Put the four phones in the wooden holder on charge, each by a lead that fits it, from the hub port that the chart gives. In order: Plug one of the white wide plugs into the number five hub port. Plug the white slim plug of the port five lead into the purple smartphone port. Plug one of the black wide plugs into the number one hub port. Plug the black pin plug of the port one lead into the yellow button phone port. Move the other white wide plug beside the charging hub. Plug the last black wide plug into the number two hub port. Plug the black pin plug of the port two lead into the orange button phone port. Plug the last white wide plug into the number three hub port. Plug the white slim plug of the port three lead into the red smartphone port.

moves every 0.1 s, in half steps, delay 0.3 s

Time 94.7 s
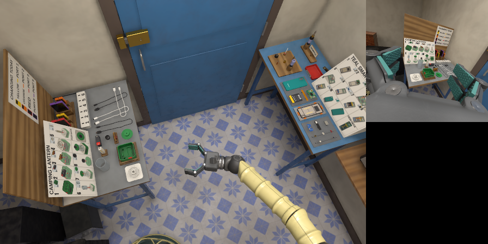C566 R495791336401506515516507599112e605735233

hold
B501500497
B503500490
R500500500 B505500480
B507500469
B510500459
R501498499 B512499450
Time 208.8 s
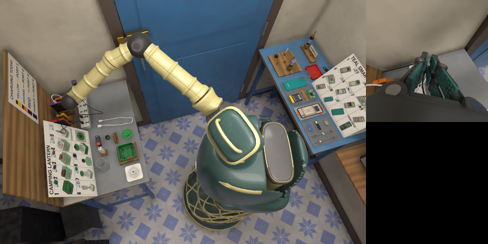C566 R337821458491570571591534478008e444732458

R465446514450516524500
R461458512448516522500
R456474508447516521500
R451486505448518520500
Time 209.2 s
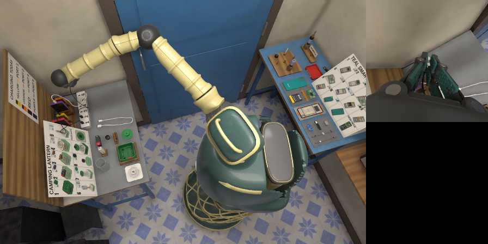C566 R332808461485587548582538457008e451732467

R443504499448520517500
R438520490448520517500
R432544482454520514500
R430560478459520511500
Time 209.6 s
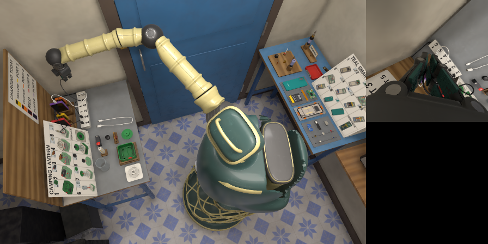C566 R322803463476596514569527433008e454739474

R436570472468516508500
R446566473478512506500
R461552477487508505500
R476538482493506502500
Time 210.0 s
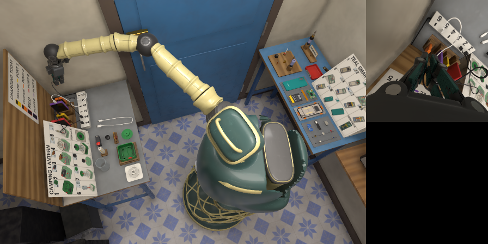C566 R306814459468594485556505417008e444755471

R487524488496502502500
R494512492
R498506496500500500500
hold
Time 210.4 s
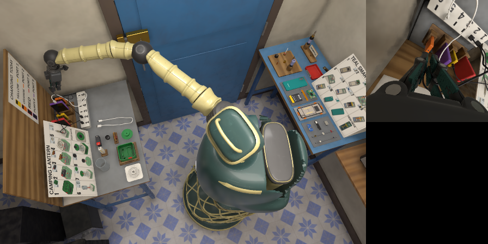C566 R300822456466592479552500414008e440761468

hold
hold
hold
R500512500
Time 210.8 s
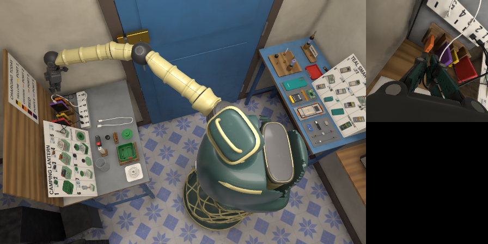C566 R299823455466592479552500415008e439762467

R500526497
R500538497
R501538499
R503536500
R501530499
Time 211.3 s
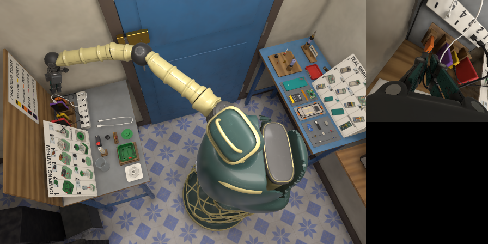C566 R299826455466592479552500415008e439763467

R500522497
R500516497
R501512499
R501510499
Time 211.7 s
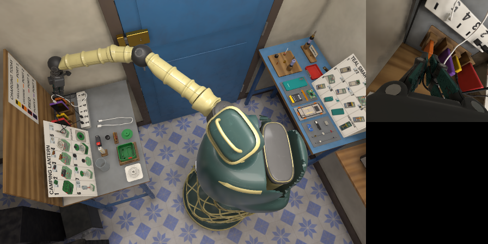C566 R299834455466592479552500415008e438767468

R501510499
R501510499
R501508499
hold
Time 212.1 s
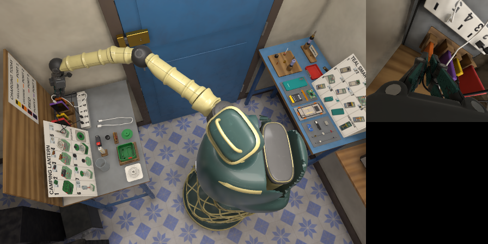C566 R299837455466592479552500415008e438768468

hold
hold
R501504499
R501508499
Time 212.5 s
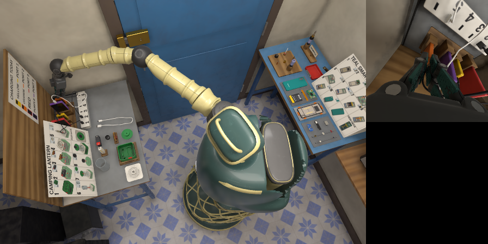C566 R299838455465591479552500415008e438769468

hold
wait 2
R501510499
R501516499
R501520499501500496500
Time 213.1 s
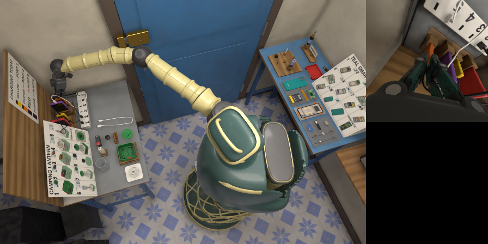C566 R299839455465591479552500415008e438769468

R500522500
R500522500
R501524499
hold
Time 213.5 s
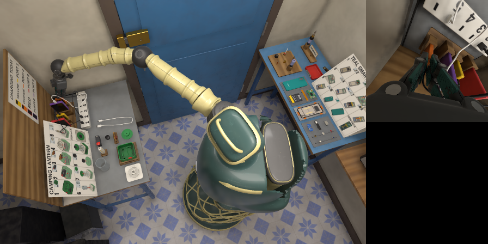C566 R299840455465591479552500414008e438770468

hold
R500518500
R500512500
hold
hold
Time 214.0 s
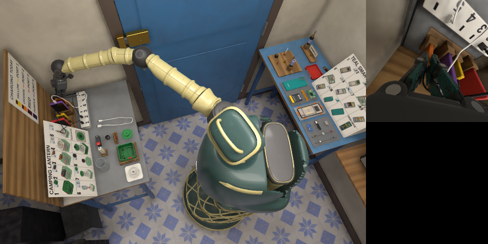C566 R299840455464591479552500414008e438770468

hold
R499514499504500493500
R499518499507500487500
R500522497
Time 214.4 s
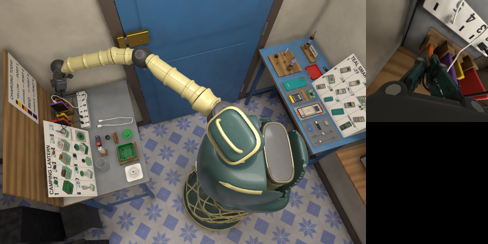C566 R299840455465591479552500414008e438770468

R501526499
hold
R500526503503500494500
R500518500
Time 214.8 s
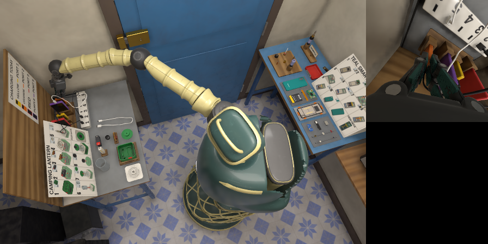C566 R299840455468593481552500414008e436770465

R500512500
R500510500
hold
hold
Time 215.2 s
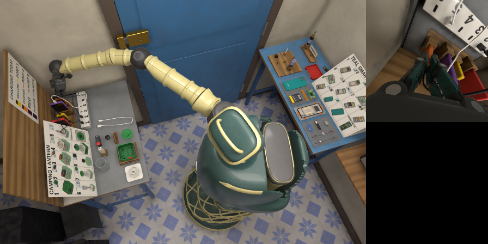C566 R299840455468593481552500414008e436770465

R500500500
R500490500
R499488499
hold
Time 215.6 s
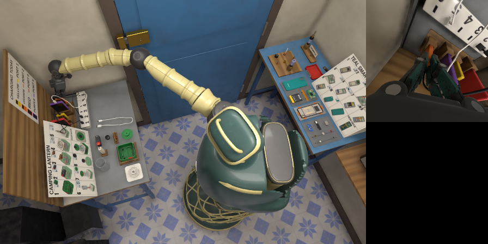C566 R299840455469593481552500414008e436769465

hold
hold
hold
hold
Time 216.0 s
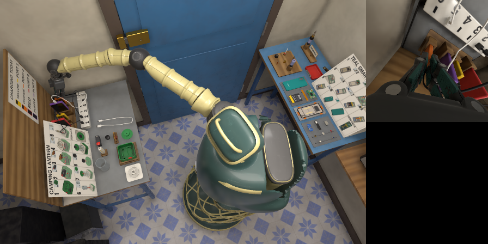C566 R299839455470594482552500414008e435769464

hold
hold
R501498499
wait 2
R501502499
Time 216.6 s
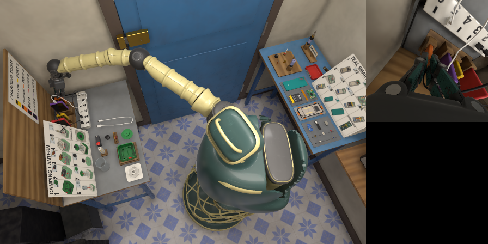C566 R299839455470594482552500414008e435769464

R501508499500500500514
R501508499500500500512
hold
hold
hold
